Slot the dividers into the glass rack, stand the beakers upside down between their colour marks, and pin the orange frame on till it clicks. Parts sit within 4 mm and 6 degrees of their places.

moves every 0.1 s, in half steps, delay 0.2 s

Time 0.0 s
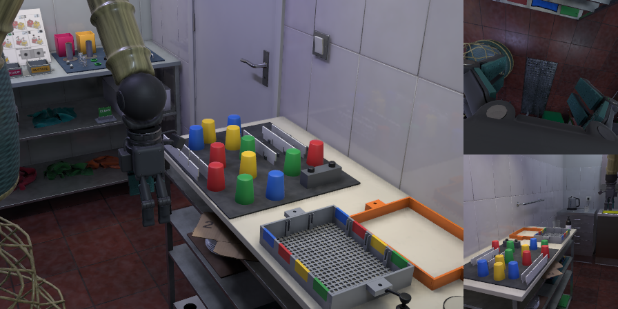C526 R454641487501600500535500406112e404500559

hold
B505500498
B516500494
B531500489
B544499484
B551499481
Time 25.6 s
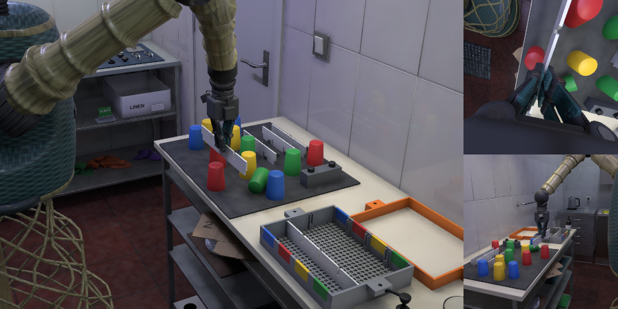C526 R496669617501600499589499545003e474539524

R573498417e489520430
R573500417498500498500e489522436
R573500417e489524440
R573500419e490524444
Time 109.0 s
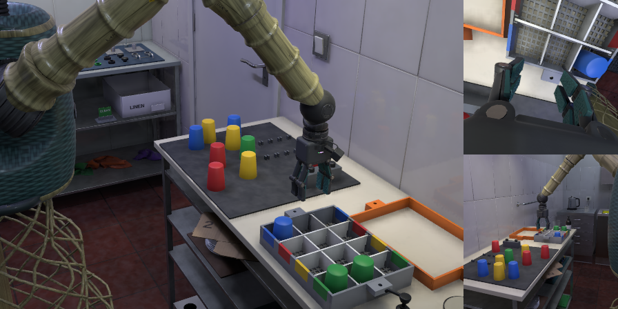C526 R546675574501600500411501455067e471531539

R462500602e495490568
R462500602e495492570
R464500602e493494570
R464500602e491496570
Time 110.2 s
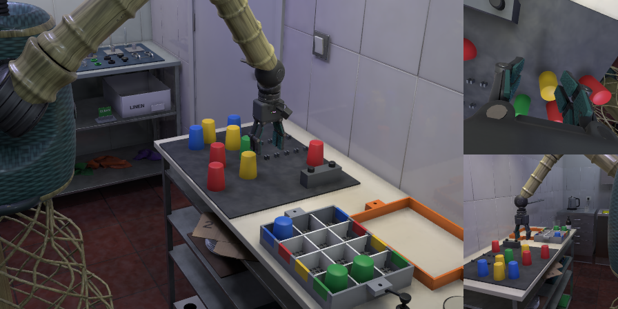C526 R521675645501600500411501455067e464528588

R464500598e481512563
R468500589500500500500e482514557
R473500573
R478500557
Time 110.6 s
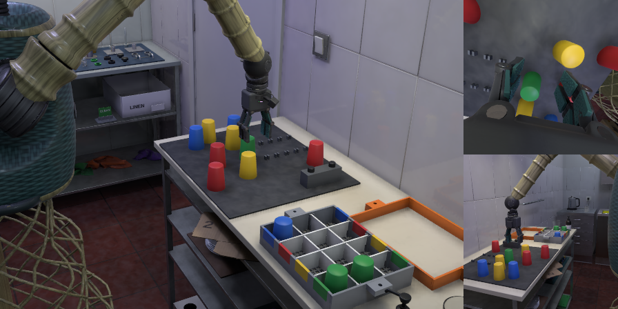C526 R514675666501600499411500455067e459531602

R486500539
R491502524
hold
R498500502
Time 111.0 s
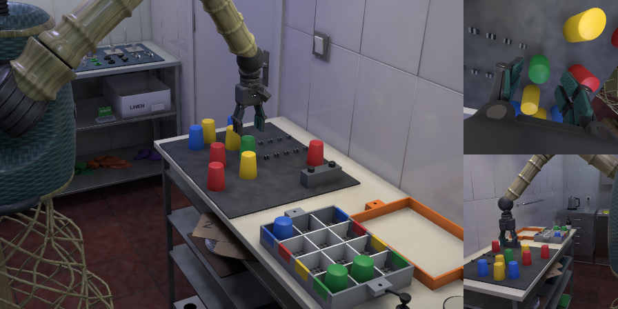C526 R511676673501600499411501455067e457533609

hold
R500500500
hold
hold
hold
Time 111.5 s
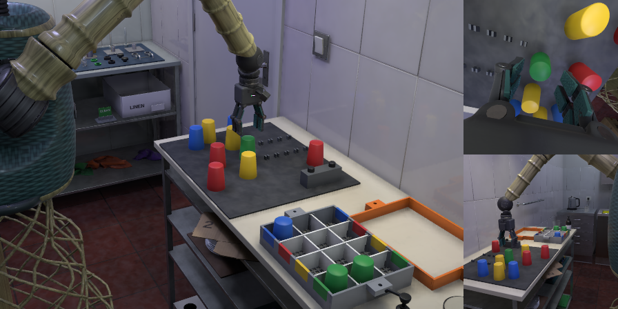C526 R511676673501600500411501455067e457533609

R500502498
hold
hold
hold
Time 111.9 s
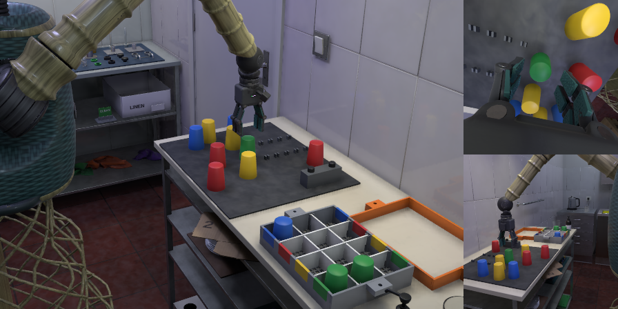C526 R511676673501600500411501455067e457533609

R500516502
R502534502
R500544502
R500540500
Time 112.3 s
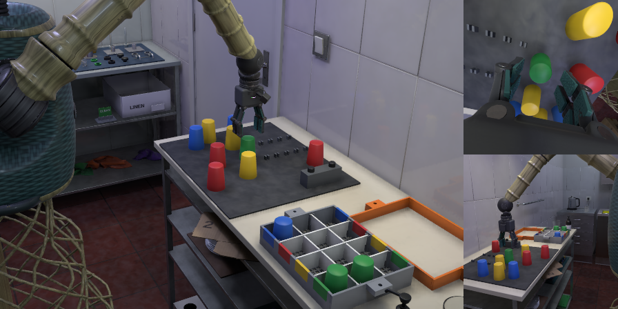C526 R511680673501600500411501455067e458536610

R498530498e516518501
R500520498e514512497
Re504506500
hold
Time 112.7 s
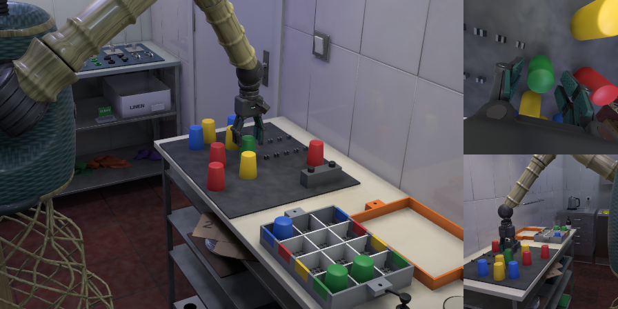C526 R512687673501600500411501455067e461540612

hold
R498500500500500500476
hold
R500500500
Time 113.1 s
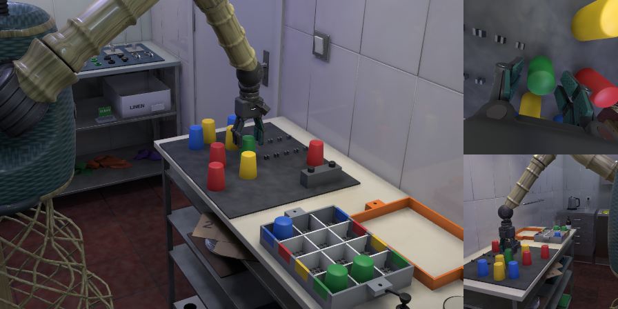C526 R511687673501600500411501455067e461540612

hold
hold
hold
hold
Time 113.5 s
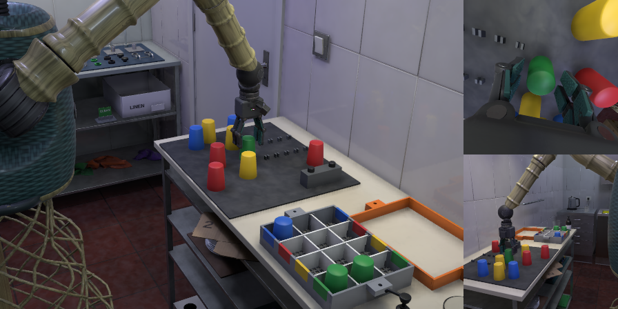C526 R511687673501600500411501455059e461540612

hold
R500498500
R500486500
R500470500
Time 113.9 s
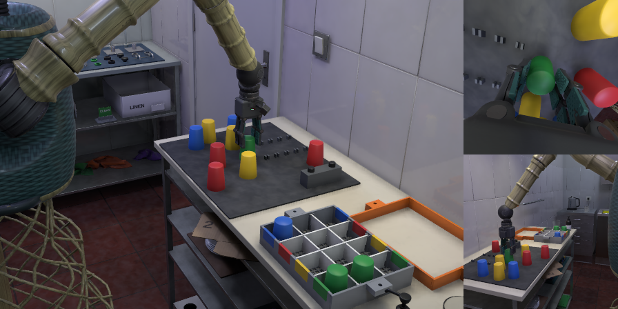C526 R511687673501600500411501455046e461540612

R502446494
R507428486
R516420463
R528424443
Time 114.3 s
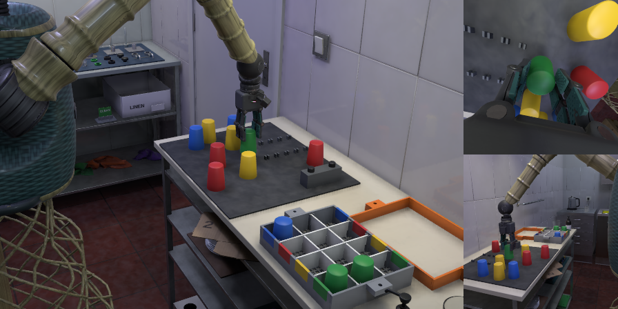C526 R513674671501600500411501455046e458533608

R539438424e507462422
R544456412
R546470406
R546480404
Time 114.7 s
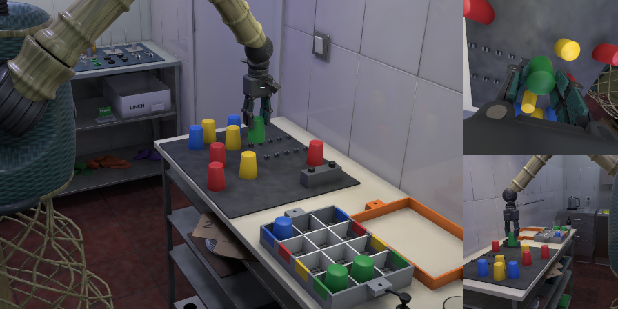C526 R521662653501600500411501455046e458525592

R546488404e519492427
R548494402
R548498402
R548500402
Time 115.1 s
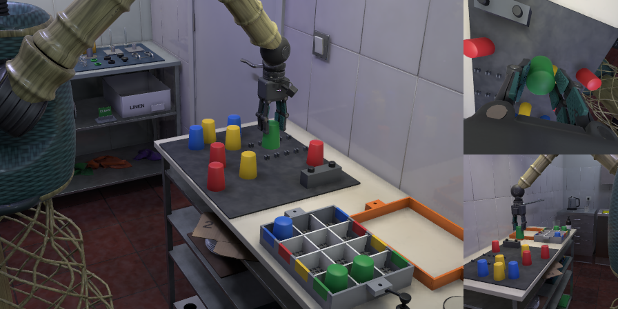C526 R531660631501600500411501455046e462522576

R546498404e519506429
R546498404
R548500400
R546500402
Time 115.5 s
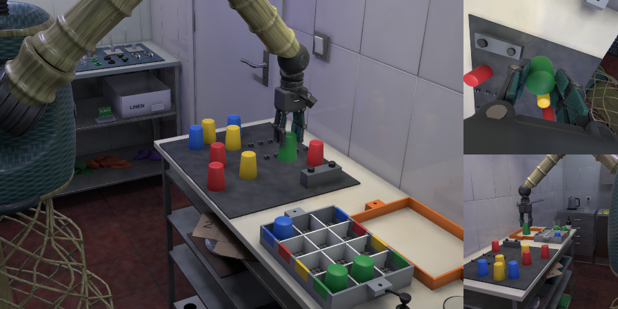C526 R542660610500600500411500455046e466524561

R546498404e513514433
R546498406500500500500e513518431
R548500402e511520437
R548500402e509520440
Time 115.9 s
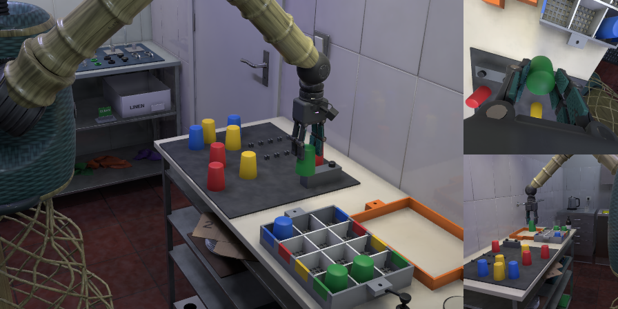C526 R551659591500600500411500455046e469527546

R546498404e510520442
R546498404e510522444
R546500404e510526446
R548500402e508528448
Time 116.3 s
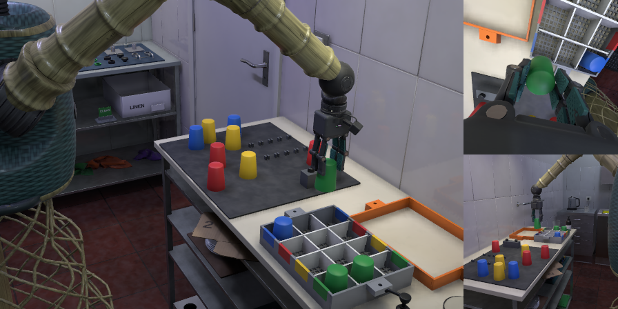C526 R562659566500600500411500455046e471532532

R548500402e508528450
R546498404e508530452
R546498404e510534456
R546500404e510536458
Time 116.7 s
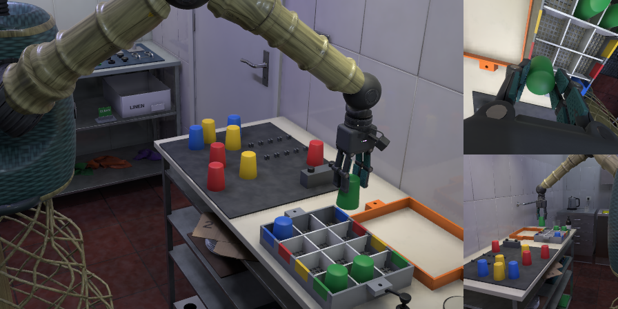C526 R573660544500600500411500455046e473539520

R546502406e512540459
R544508408e515544465
R539522420e515546473
R529536439e515546479
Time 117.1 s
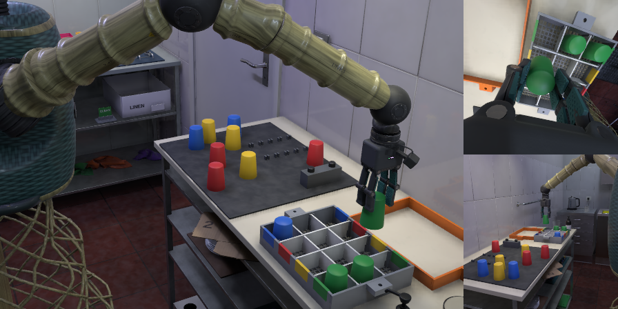C526 R583661523500600500411500455046e476548511

R520546461
R511548478
R504538492
R500524500
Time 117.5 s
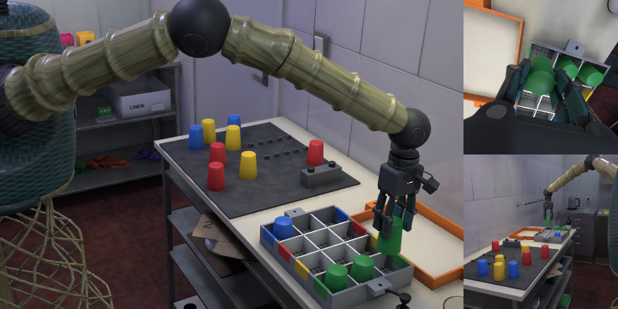C526 R587670515500600500411500455046e480558508

R498510502
hold
hold
hold
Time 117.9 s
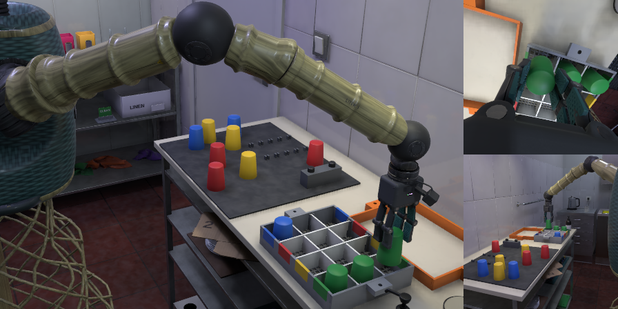C526 R587674514500600500411500455046e481560508

hold
R498496504
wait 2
R498498502
hold
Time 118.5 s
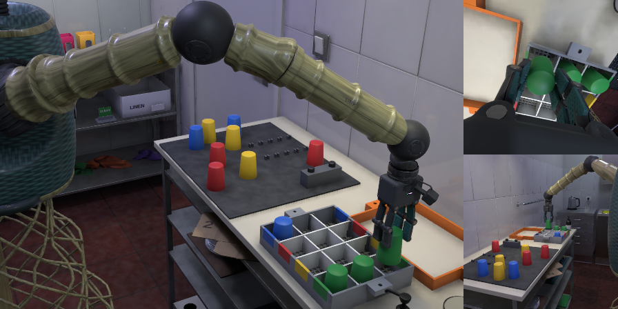C526 R587673515500600500411500455046e481559508

hold
R498514500
R498532500
R500548500
R500554500
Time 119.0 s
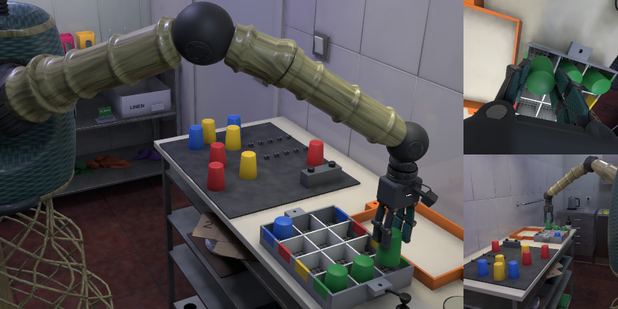C526 R587677515500600500411500455046e482561509

R498544500
R498528502e504518494
R498512502
R498508500
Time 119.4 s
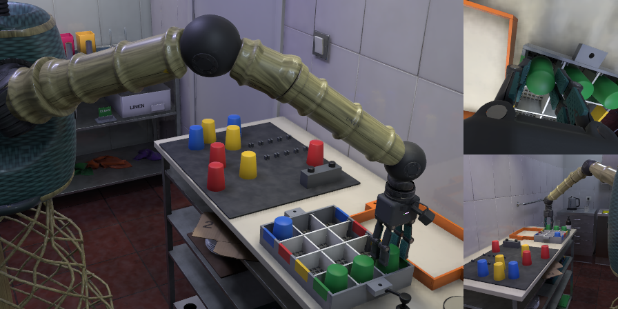C526 R587687515500600500411500455046e484567509

hold
R498500502500500500511
hold
hold
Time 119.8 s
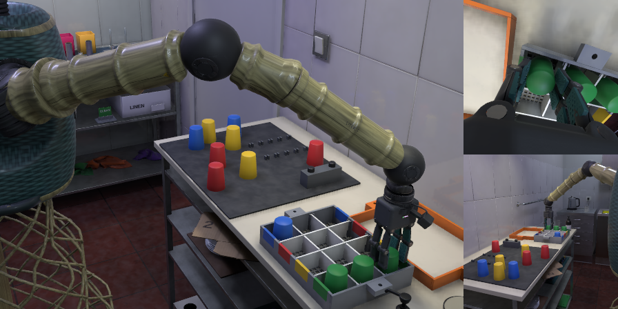C526 R587688515500600500411500455055e484567509

R500498500
hold
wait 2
R498474502
R498452504
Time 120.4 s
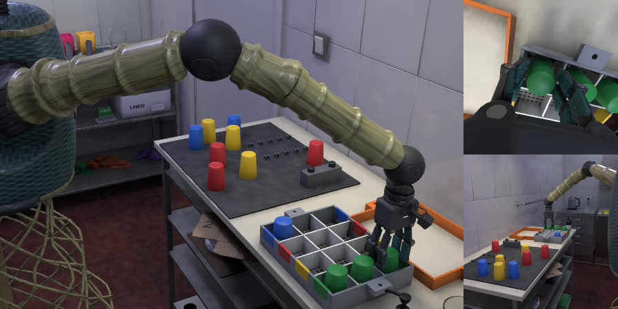C526 R587688515500600500411500455057e484568509

R493446514
R483456527
R470470549500498500500
R459480568e483452517
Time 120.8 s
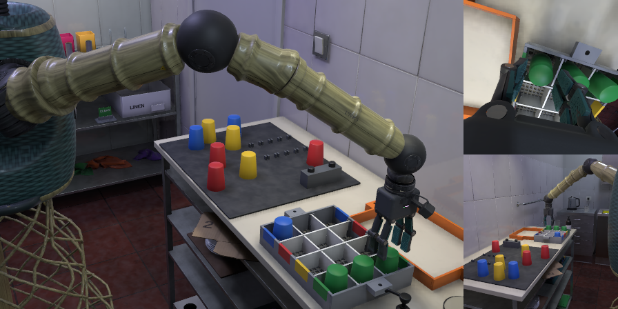C526 R585678517500600500411500455057e482560509

R451486582500498500500e485452525
R446492590500496500510e487454533
R444498592500496500500e488458539
R444500592500496502500e490462540
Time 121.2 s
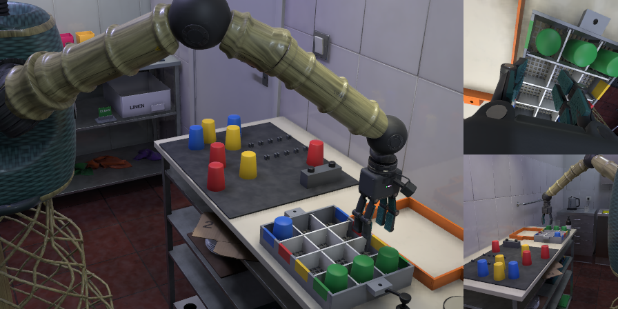C526 R575675534501600500412501453057e478549515

R444500590500496502500e492464542
R446498590e490466544
R446498592500496500500e490470548
R446498592
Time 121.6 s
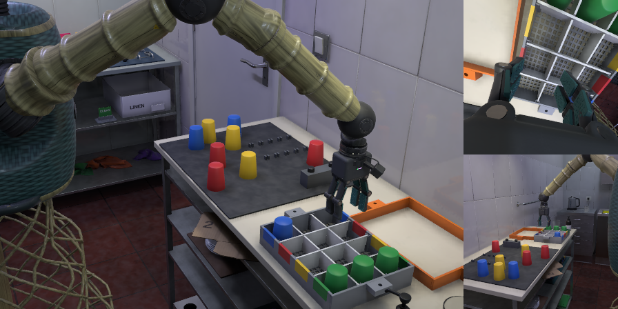C526 R564675552501600500413501450067e476541525

R444498592502496502500
R444500592502496502500
R446498590500496500500e490476554
R446498590500496500500e490478554
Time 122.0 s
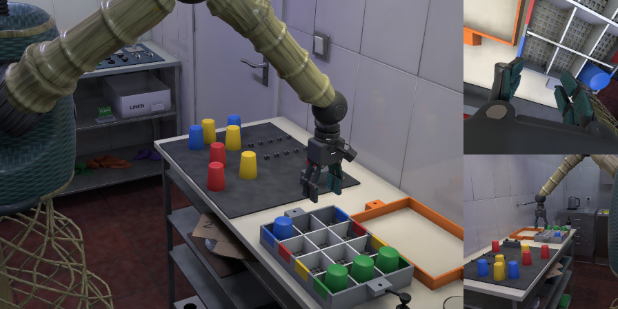C526 R552675573501600500415501448067e473534538

R444500590e490480558
R444500592500496502500e489484561
R446500590e487484561
R446500590502496500500e487486561
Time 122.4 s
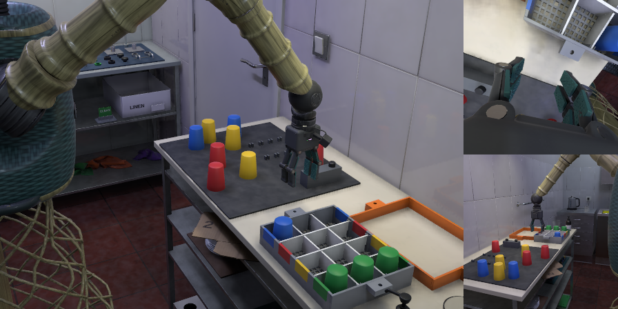C526 R539675595501600499416500445067e471529551

R446498590502496500500e485486563
R446498590500496500500e483488563
R446500590
R446500590502496500500
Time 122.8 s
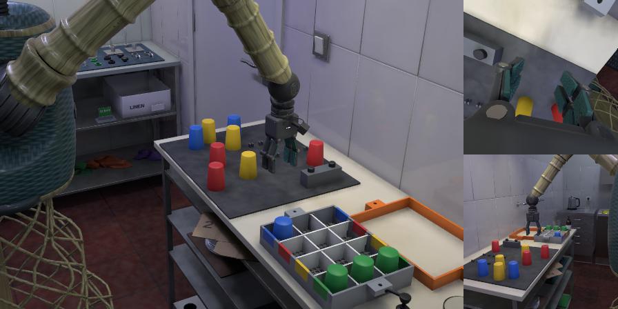C526 R527675615501600500418501443067e467526566

R448500586
R451500578500496502500e484498553
R461500564e488500541
R470500551e489500532
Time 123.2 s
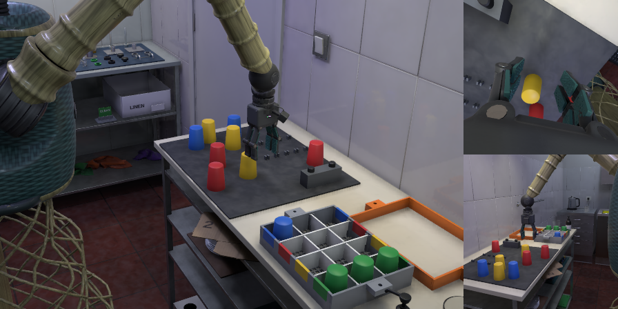C526 R516675634501600500419501441067e463525581

R479502535e493500520
R487502521502498500500
R494502508
R498500502
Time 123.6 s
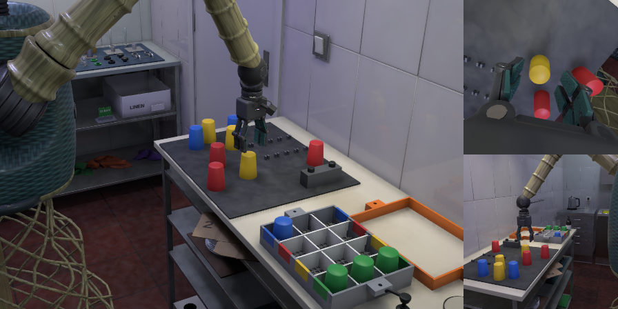C526 R511676642501600500420500440067e461525586

hold
hold
hold
hold
R500500498
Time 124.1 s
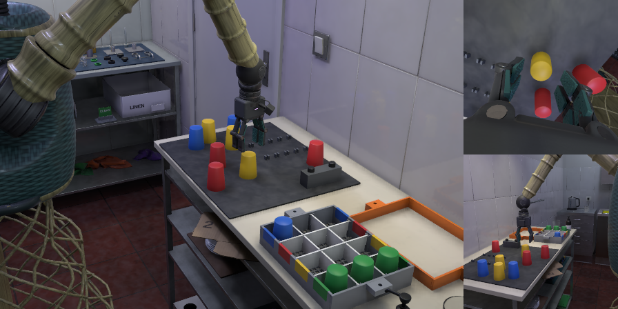C526 R510676643501600500420501440067e461525586

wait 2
R500500500
hold
R500504500
R500518500
R500532500
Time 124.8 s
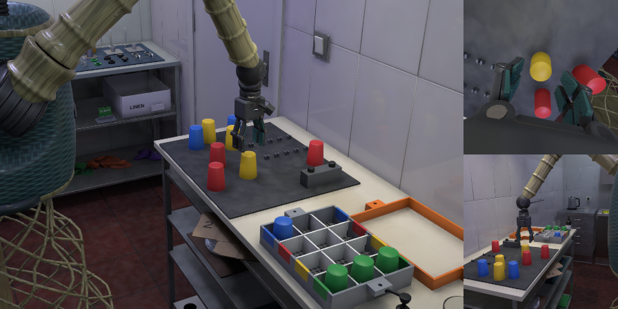C526 R510676643501600500420501440067e461525586

R500542500
R500542500
R498532500
R498518500
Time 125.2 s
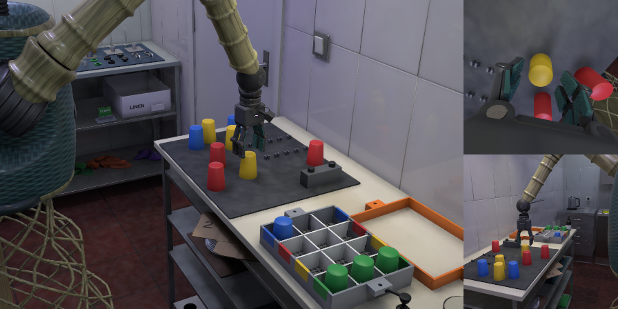C526 R511685643501600500420501440067e464530590

R500508500
hold
hold
R498500500500500500476
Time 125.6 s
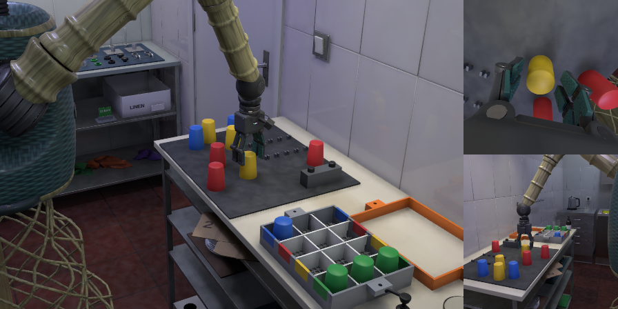C526 R511687643501600500420501440067e465532591

hold
hold
R500500500
R500498500
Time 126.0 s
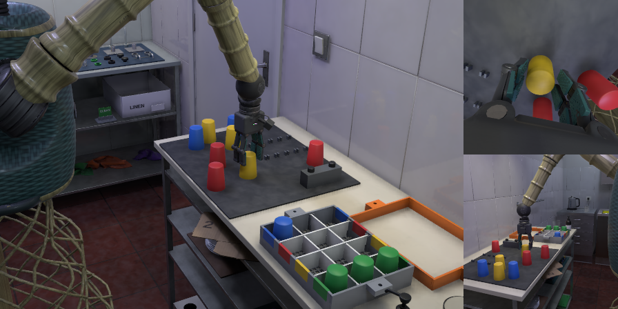C526 R510687643501600500420501440046e465531591

R500484500
R500468500e491482482
R502446492e485468471
R505430480e478458459
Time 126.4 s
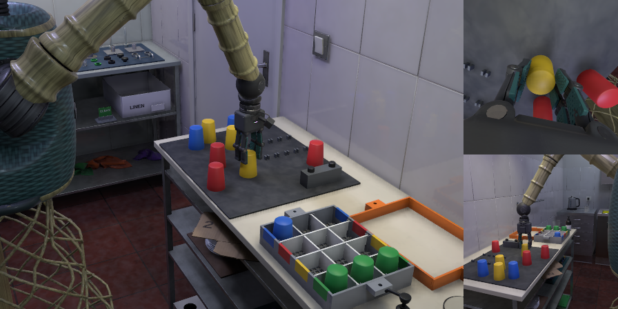C526 R511682643501600500420501440046e464530589

R512426457500502500500e479456441
R519434433e483460427
R526450413500504500500e489468420
R528468401e495478420
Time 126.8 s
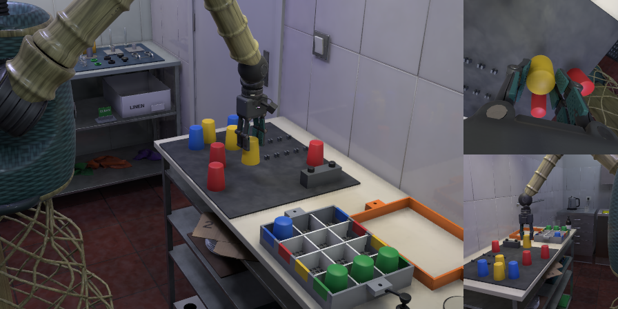C526 R513669634501600501419501441046e459520577

R530482397498504500500e501486422
R528490397498506500500e503492426
R528496395e503498428
R530498393500504500500
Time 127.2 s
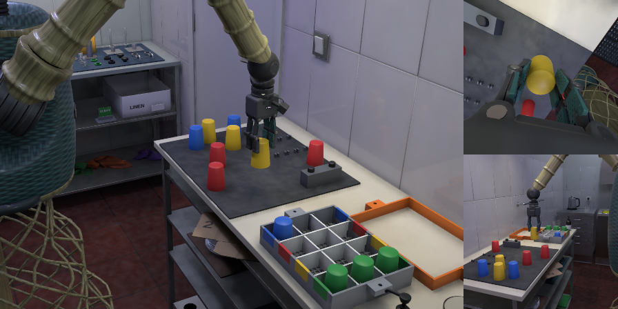C526 R519664611501600500417501444046e459516559

R530500395500504500500
R530500395498504500500
R530498395498504500500e499506430
R530498397498504500500e499510426
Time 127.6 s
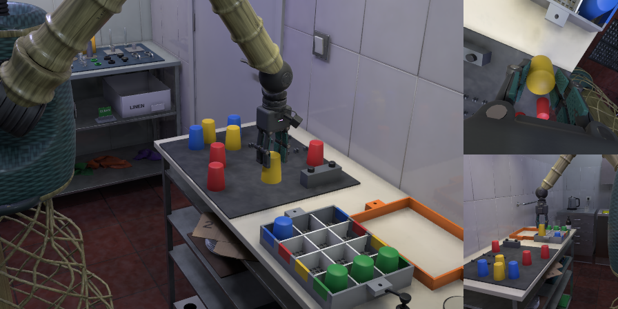C526 R526664584501600500416501446046e459517543

R530500395498504500500e497510430
R530500395500504500500e495510434
R528498397500504500500e493512434
R528498397498504500500e493514434
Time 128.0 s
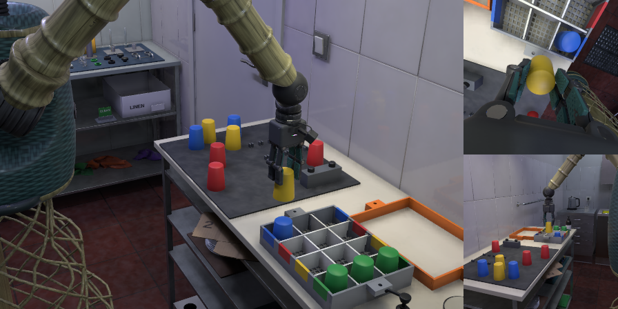C526 R532664563500600501414501449046e458519526

R530498395498506498500e493516436
R530500395e491518438
R530500397498504500500e492522442
R528500399498504500500e494522444
